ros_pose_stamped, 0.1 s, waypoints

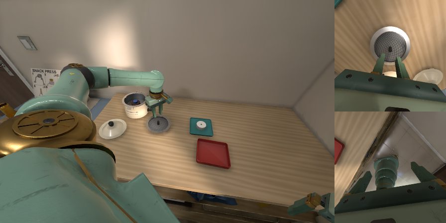R 382 -152 189, 0 0 -100, 0 -100 0, 110. L 418 488 91, -1 1 -100, -100 10 1, 30. Base. Head 48 42. Camera 107 62 577, 50 55 -67, 74 -67 0
right_pose: {position: {x: 0.3824, y: -0.1520, z: 0.1894}, orientation: {x: 1.000, y: 0.000, z: -0.001, w: 0.000}}
right_gripper: {position: 0.1100}
left_pose: {position: {x: 0.4175, y: 0.4881, z: 0.0908}, orientation: {x: 0.672, y: -0.741, z: -0.005, w: 0.002}}
left_gripper: {position: 0.0296}
base: {forward: 0.0000, left: 0.0000, turn_left: 0.000}
head: {pan: 0.836, tilt: 0.731}

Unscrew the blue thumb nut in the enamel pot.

right_pose: {position: {x: 0.3826, y: -0.1521, z: 0.1892}, orientation: {x: 1.000, y: 0.000, z: 0.000, w: 0.000}}
left_pose: {position: {x: 0.4102, y: 0.5409, z: 0.1398}, orientation: {x: 0.565, y: -0.825, z: -0.004, w: 0.005}}
base: {forward: -0.0001, left: 0.0001, turn_left: 0.000}
head: {pan: 0.834, tilt: 0.732}
